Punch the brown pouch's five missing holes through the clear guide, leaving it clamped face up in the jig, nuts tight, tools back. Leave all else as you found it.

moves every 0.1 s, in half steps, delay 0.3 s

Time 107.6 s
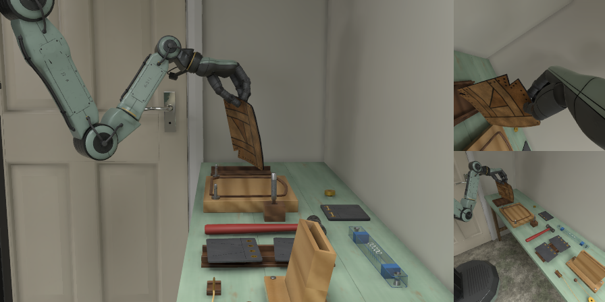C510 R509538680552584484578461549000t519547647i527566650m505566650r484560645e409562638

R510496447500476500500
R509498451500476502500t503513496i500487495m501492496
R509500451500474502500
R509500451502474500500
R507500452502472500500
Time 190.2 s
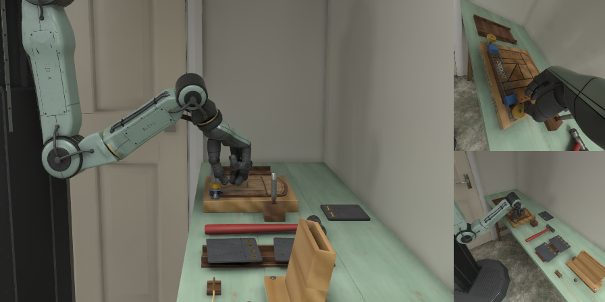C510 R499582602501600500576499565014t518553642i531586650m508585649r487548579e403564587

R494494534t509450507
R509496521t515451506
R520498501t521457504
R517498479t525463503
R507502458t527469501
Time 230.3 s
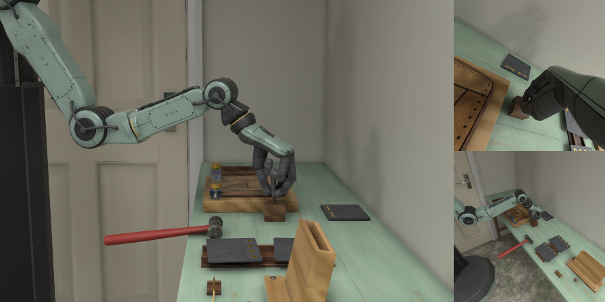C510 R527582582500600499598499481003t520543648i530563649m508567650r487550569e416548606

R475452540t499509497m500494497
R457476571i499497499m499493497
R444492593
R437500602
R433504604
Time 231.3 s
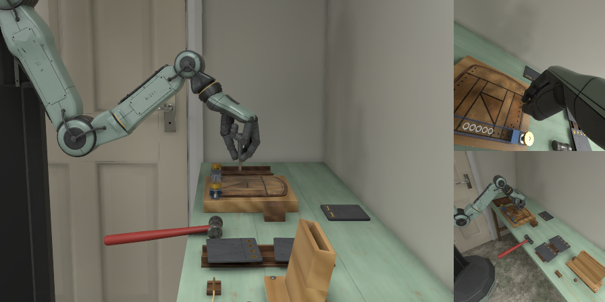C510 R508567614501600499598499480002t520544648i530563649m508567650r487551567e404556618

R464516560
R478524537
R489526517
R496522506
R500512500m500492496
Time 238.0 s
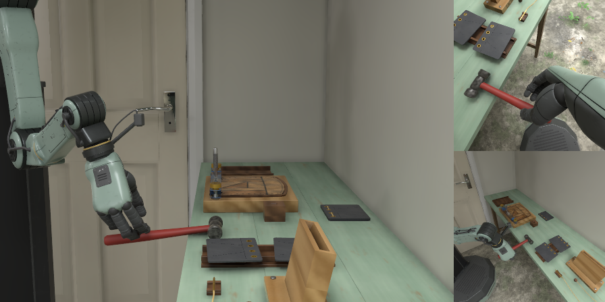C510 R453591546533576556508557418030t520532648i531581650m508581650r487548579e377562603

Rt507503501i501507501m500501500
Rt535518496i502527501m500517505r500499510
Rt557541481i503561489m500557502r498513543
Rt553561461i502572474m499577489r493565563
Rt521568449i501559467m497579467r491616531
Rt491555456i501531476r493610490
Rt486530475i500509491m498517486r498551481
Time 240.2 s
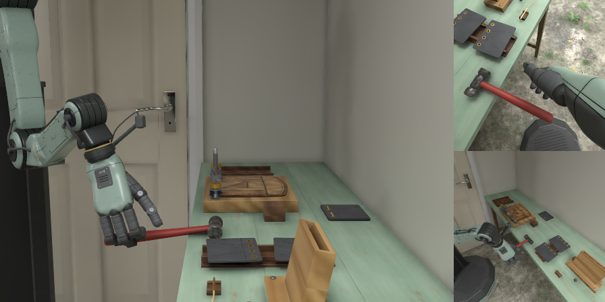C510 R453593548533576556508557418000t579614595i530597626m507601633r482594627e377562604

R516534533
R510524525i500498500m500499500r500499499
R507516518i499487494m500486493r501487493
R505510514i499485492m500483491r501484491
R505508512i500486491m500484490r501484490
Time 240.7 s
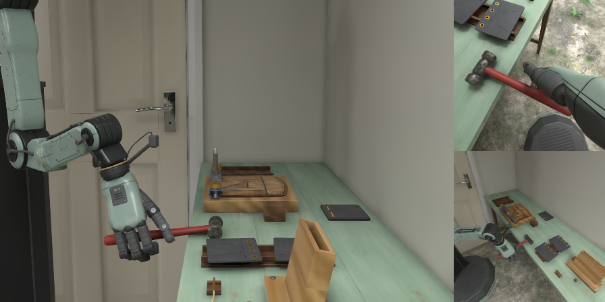C510 R459605559533576555507557418000t579614595i530597626m507601633r482594627e373563611

R503508510i500488490m500486489r501487489
R501506508i500489489m500488488r501488488
Ri500490488m500489487r500490487
Ri500500501m500491487r500492487
Rm500492486r500500501
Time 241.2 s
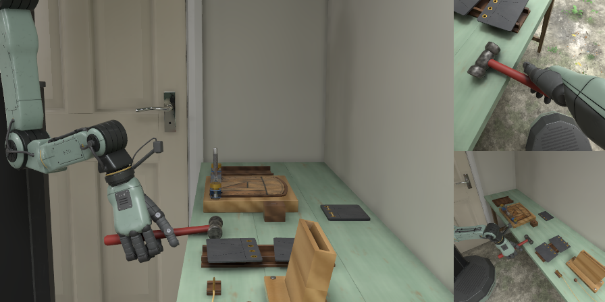C510 R460608562533576555507557418000t579614595i530580616m507583623r484577616e372563613

Rm500492486
Ri500499499m500495492r500500499
Rt499501500m500500499r500499498
Ri500498497m500500499r500499498
Ri500497497r500499498
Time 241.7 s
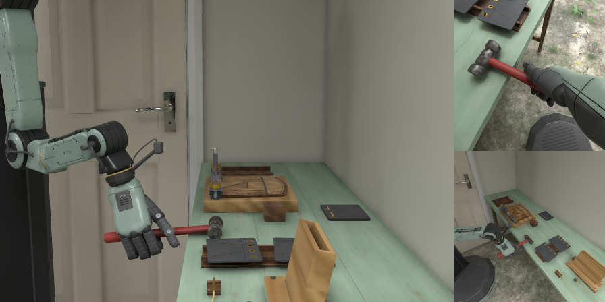C510 R460609563533576555507557418000t579614595i529574611m507565598r484566605e371563613

Ri500497496r500498497
Ri500497496m500499497r500498497
Ri500497496r500498497
Rm500499497
Ri500497496m500499497r500498497
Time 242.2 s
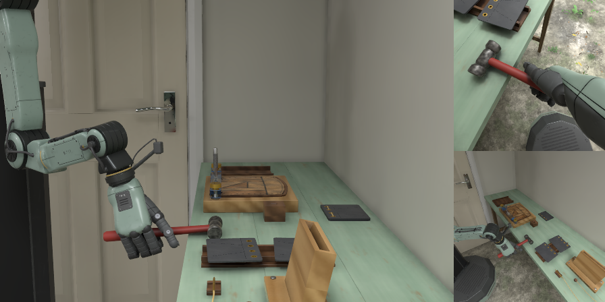C510 R460609563534576555507557418000t578615595i530570607m507562595r484564600e371563613

Ri500498496r500499497
Rt501499500i499498497m500499496r500499497
Ri499498497r500499497
Ri500498497m500499496r500499497
Ri500498497r500499497
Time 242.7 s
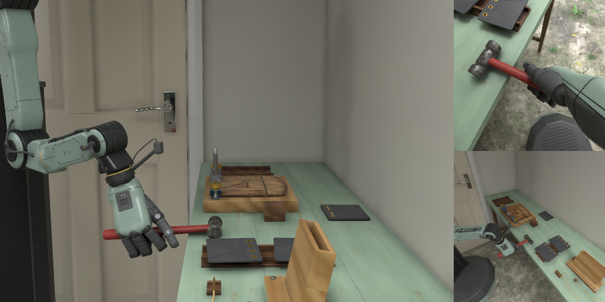C510 R460609563534576555507557418000t578615595i530566602m507560592r484561596e371563613

Ri500498497m500499496r500499497
Ri500498497r500499497
Ri500498497m500499496r500499497
Ri500498497r500499497
Ri500498497m500500496r500499497
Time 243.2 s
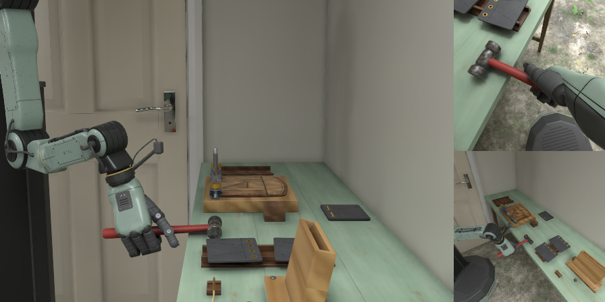C510 R460609563533576555507557418000t579615595i529563599m507558589r484560591e371563613

Ri500498497m500500496r500499497
Ri500498497r500499497
R500496498i500499497m500500496
R500484498496502500500i500499497r500500497
R500466496490502499500i500499496m500500496r500500497
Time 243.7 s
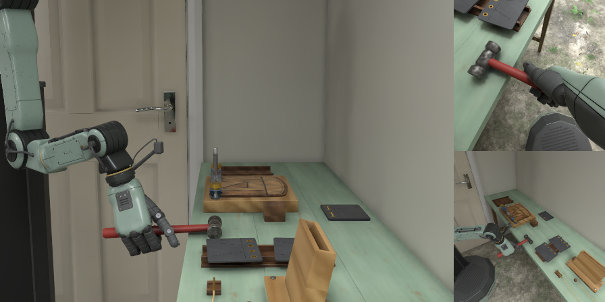C510 R460609563533576555507557418000t579615595i529560597m507556586r484559586e371563613

R500448494486502499500
R501438492482504501500t495502500i500499497m500500497r500500497
R503432492478504501500t493503499i500499496m500500497r500500497
R502440498476502504500t493503499m500500497
R502460506473502510500t494503499m500500497r500500497
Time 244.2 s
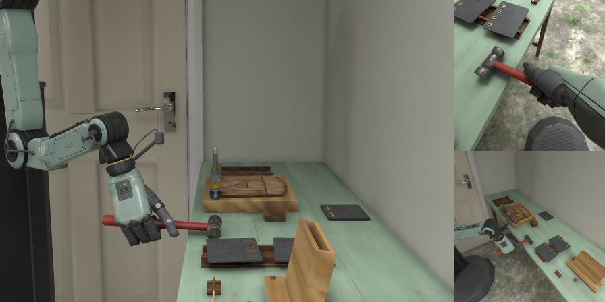C510 R460604563533579551506552415000t579614595i529558594m507555583r484558583e371563614

R501484514471504518500t495502499i500499497m500500497r500500497
R501506522470506522500i500499497m500500497
R500516526470506522500m500500497r500500497
R500512528469504520500t499500500i500499496m500500497
R502502528465504518500m500500497r500500497
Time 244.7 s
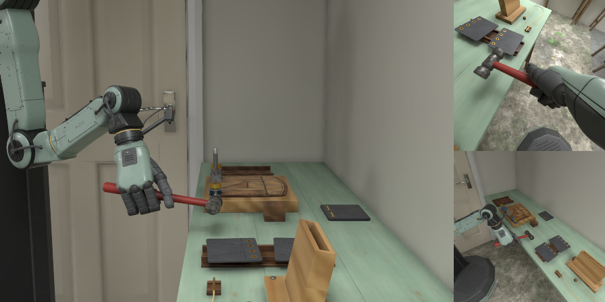C510 R460591562525593528498529404000t570619594i529557592m507554581r484556581e373563615

R504492528463502514500m500500497
R504482530461502511500i500499496m500500496r500500497
R506474534457502507500
R510466537456500501500r500500497
R509458543456496497500i500499496m500501496
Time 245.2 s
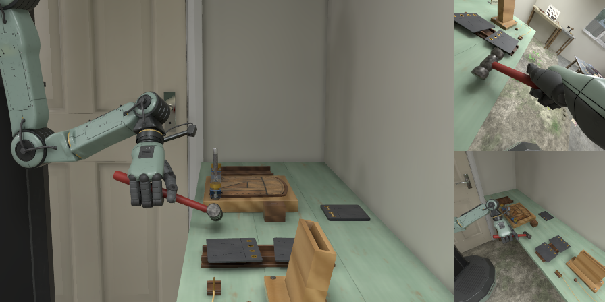C510 R460594567507600500491500400000t567619593i529555591m507553580r484555580e375563618

R511450549454496495500
R510444557452494491500m500501496r500500497
R510440563453492485500i500499496m500501496
R508436569455490481500
R505436573459490479500i500500496m500501496r500500497
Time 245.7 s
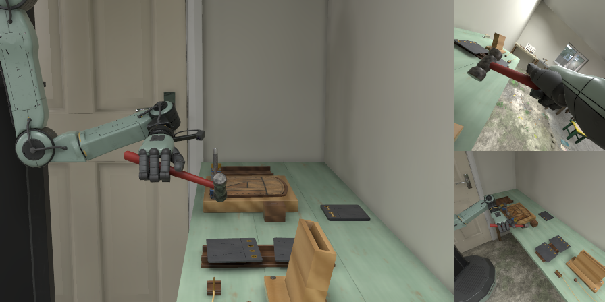C510 R462585577502591459492459409000t567619593i529553588m507551578r484554579e375563621

R503438574461490479500i500500496
R499440576463488478500m500501496
R495442576468486476500i500500496r500500497
R491446576470486474500m500501496
R487452569474488476500i501500496
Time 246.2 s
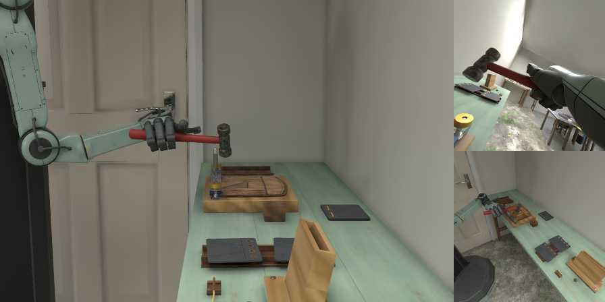C510 R465565596519561423490424436000t567619593i528550585m507550575r484553578e374563624

R486460561479488479500m500501496r500501497
R489474541487492485500i500500496
R495484522493496489500i500500496m500501497r500501497
R497490512497498492500i500500496m500501497
R497492508498498494500i500500496m500501497r500501497
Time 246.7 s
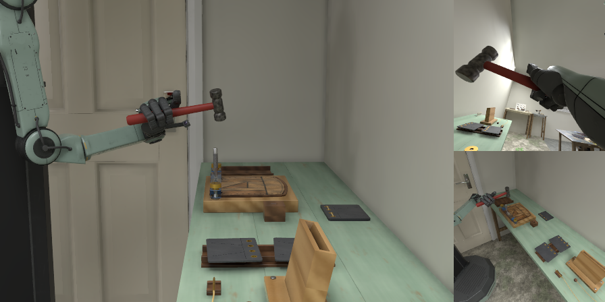C510 R463549617540532414480412458000t567619593i529547581m507548572r484552576e373563626

R498494504m500502496
R498498500502500496500i500500496m500502496r500501497
Rt502500500r500501497
R498498500504500496500t505498501i500501496m500502497
Rt508497501i500501497r500501497
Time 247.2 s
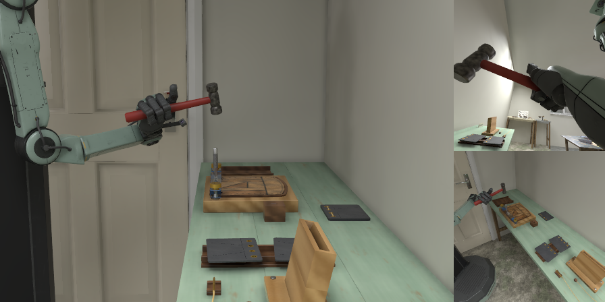C510 R462547621544525414478410462000t567619593i529544577m506546569r484551575e373563627

R498498500500502496500t509496502
R498496500486506495500r500501497
R496494500472510492500
R494494500468512492500r500501497
R498518496470506502500
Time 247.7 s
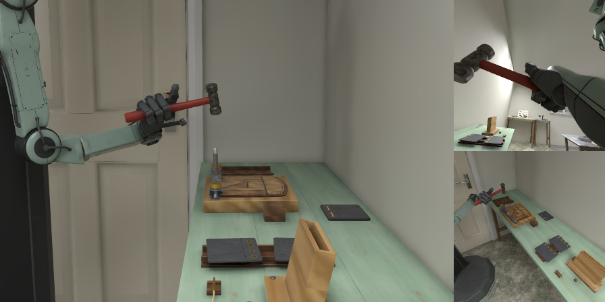C510 R462547621544526414477411461000t574617594i529543575m506546567r484550574e373563627

R513608483480488535500
R534692470492472568500r500501497
R511590485500488530500
R477410509506516468500i500500495r500504495
R478338523503528450500r500504495
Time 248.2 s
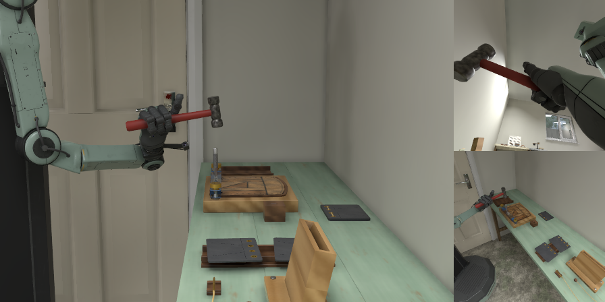C510 R463555619541504409484402489000t579614595i529543574m506546567r484549573e372563625

R489394517502518466500
R496504498500502502500
R516622477495482546500
R532688468496472566500
R507556490501492516500
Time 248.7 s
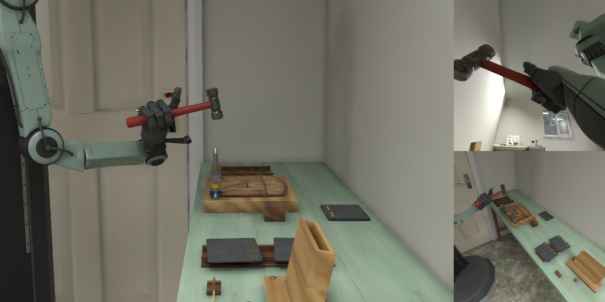C510 R462545621537501407471405487000t579615595i529543574m506545565r484548571e375563627

R479380517505520460500i500500495r499506494
R480338527501528452500
R485410513502516472500
R497530492499498510500
R522646473495478552500
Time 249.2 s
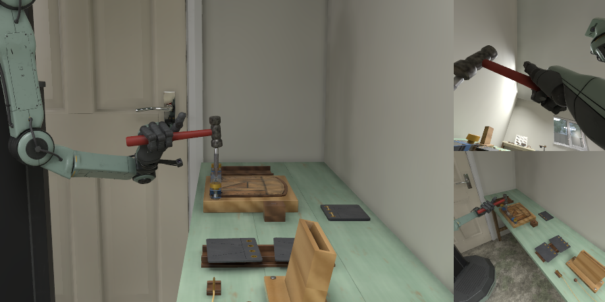C510 R463556619543504410483402487000t579615595i528542574m506545565r484547570e371564625

R532674474496474560500
R502512498502498504500
R477356521503524456500r499506494
R482348523501526454500
R491430509
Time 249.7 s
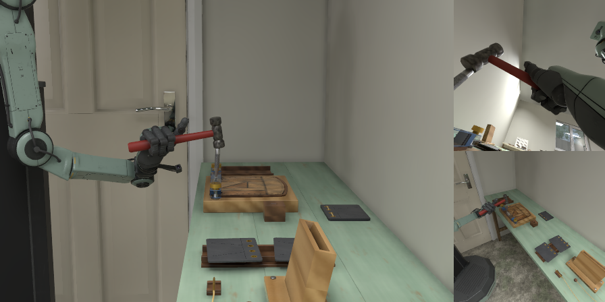C510 R465568617547509412497401488000t575619591i529547577m507544566r485542571e369564623

R503552490497494520500
R526666474494476558500
R526652476497478552500
R494474504503504490500
R477348521503526450500r498506494
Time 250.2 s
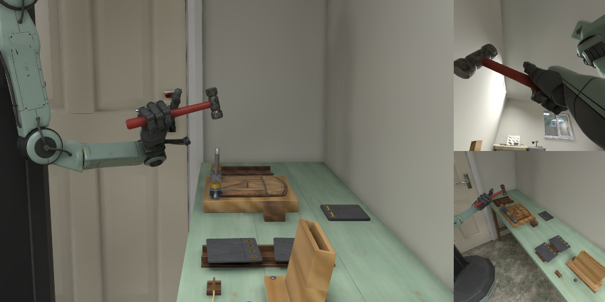C510 R462551620540503408480403487000t579615595i529544574m506545565r484546568e372563626

R482362523501524456500
R489440509501512482500r500502496
hold
hold
hold
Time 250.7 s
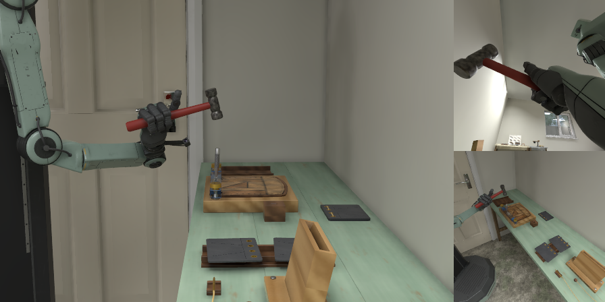C510 R461546620538501407472405487000t579615595i529544574m506545565r484545567e374563627

hold
hold
R500496502
hold
hold
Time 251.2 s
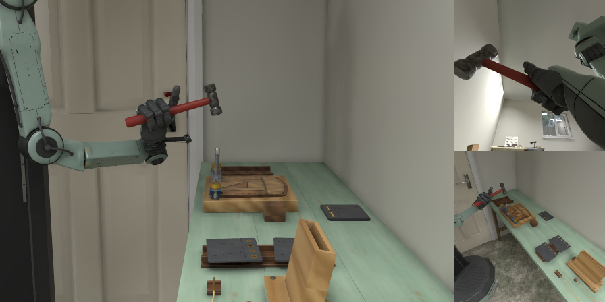C510 R461545620537500407472405489000t579615595i529544574m506545565r484545567e375563627

R500498500
hold
R498494496498498498500
R498488494492496503500
R507534488488490523500
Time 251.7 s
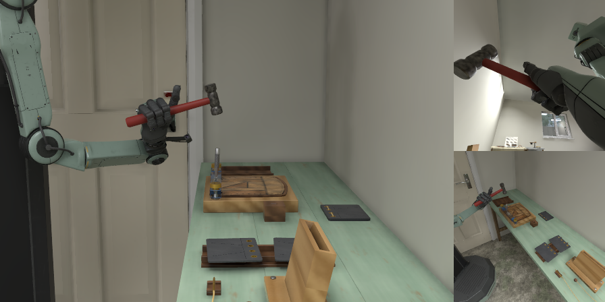C510 R461544621536500407471405489000t579615595i529544574m506545565r484545567e375563627

R525636480490478553500
R534686478496476564500
R502534496501496510500
R475370514505520456500r499506495
R479348521501524452500m500503500r499504496
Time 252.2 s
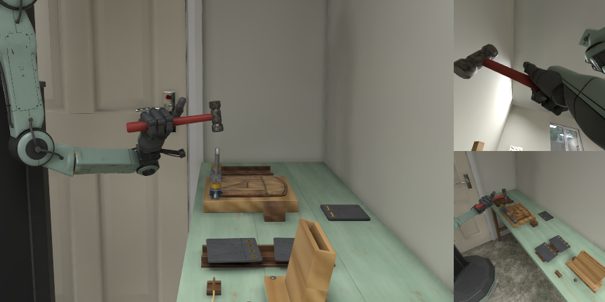C510 R464557618545501410494400496000t579615595i529544574m506545565r484545567e368564623

R487424509502512474500
R501542492497496516500
R526656476494480558500
R532666476496478558500
R498496500502500496500
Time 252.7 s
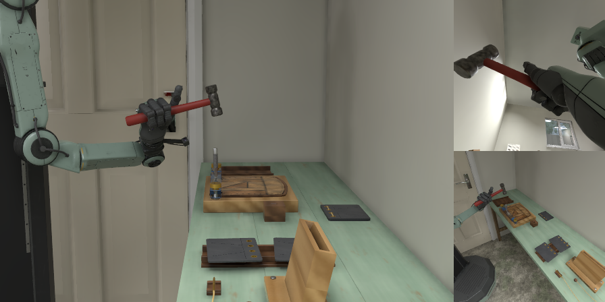C510 R462543620539496408476403493000t579615595i529544574m506545565r484545565e372564625

R473352520503524452500r498506495
R478356523501522454500
R488444507
R505566488494492524500
R532674474494478566500
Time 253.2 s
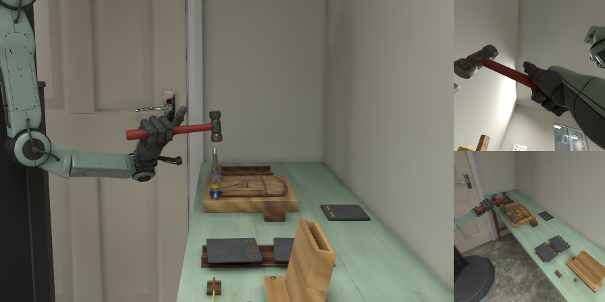C510 R463551619543499410484402493000t579615595i529543574m507544564r484544564e370564624

R527638480497482550500
R490454505503506484500r500504496
R472344522501524448500
R483368519501518458500
R492466503499506490500r500503497
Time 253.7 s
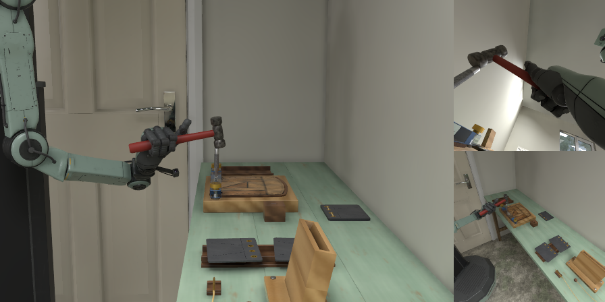C510 R465565617548505412502400495000t577617593i529547577m508544565r485540564e367564622

R509588487494490532500
R536690474494476568500
R521606483498486538500
R481420509504512472500r499506496
R472336522501524448500r498506495
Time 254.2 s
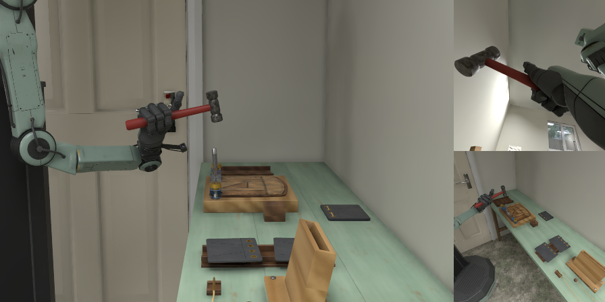C510 R463552619543499410488401495000t579615595i529544574m507544564r484543562e369564623

R483384517502516462500
R494492500500502496500
R515614483495486540500
R538690474493476570500
R513568491498492526500
